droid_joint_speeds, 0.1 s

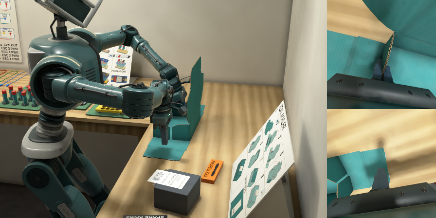R joints 92 37 -104 117 82 -78 97, 392 -114 67, 7 0 -100, -27 -96 -1, 0. L joints 92 56 -116 107 62 -46 49, 506 250 18, 42 -12 -90, -25 -97 1, 3. Torso joints 407. Base. Camera 352 -1515 779, 2 92 -38, 100 -3 0

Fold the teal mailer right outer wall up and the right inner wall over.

[-0.14, 0.34, -0.09, 0.05, 0.01, 0.10, -0.35, 1.00, 0.00, 0.00, 0.00, -0.01, 0.01, 0.01, -0.01, 1.00, 0.000, 0.000, 0.000, 0.00]
